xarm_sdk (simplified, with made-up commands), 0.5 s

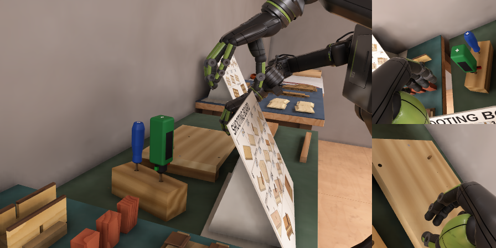R 446 -43 98, 8 2 -100, 93 36 9, 15, tips 15 32 125, 24 62 125, 6 62 125, -10 40 66, -21 39 60. L 439 398 321, 0 0 -100, -98 -20 0, 73, tips 15 -3 124, 21 -91 125, 4 -91 125, -12 -91 122, -27 -89 109. Base. Camera 414 1060 408, 17 -95 -26, -98 -19 7
right.set_servo_cartesian([446.5, -43.5, 98.2, 175.1, 0.7, 111.0])
right.set_gripper_position(133)
right.move_thumb(14.7, 31.8, 124.7)
right.move_index(23.6, 61.9, 125.3)
right.move_middle(6.2, 61.8, 125.1)
right.move_ring(-9.5, 40.2, 65.9)
right.move_little(-21.2, 39.2, 59.8)
left.set_servo_cartesian([438.8, 398.2, 321.1, -179.8, -0.2, -78.3])
left.set_gripper_position(645)
left.move_thumb(14.6, -3.0, 124.3)
left.move_index(21.3, -90.9, 125.5)
left.move_middle(3.9, -90.8, 125.2)
left.move_ring(-12.2, -91.4, 121.7)
left.move_little(-26.9, -89.5, 109.0)
base.move(0.0, 0.0, 0.0)

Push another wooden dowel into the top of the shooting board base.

right.set_servo_cartesian([355.4, -33.0, 86.4, 173.5, 0.8, 111.0])
right.move_thumb(14.7, 31.1, 124.6)
right.move_index(23.7, 61.7, 125.6)
right.move_middle(6.2, 62.0, 125.4)
right.move_ring(-9.6, 40.2, 65.5)
right.move_little(-21.2, 39.3, 59.3)
left.set_servo_cartesian([439.1, 398.9, 321.1, -179.8, -0.2, -78.3])
left.set_gripper_position(647)
left.move_thumb(14.5, -2.9, 124.3)
left.move_index(21.5, -91.0, 125.4)
left.move_middle(3.9, -91.0, 125.2)
left.move_ring(-12.2, -91.5, 121.7)
left.move_little(-27.7, -92.9, 107.6)
base.move(0.0, 0.1, 0.0)
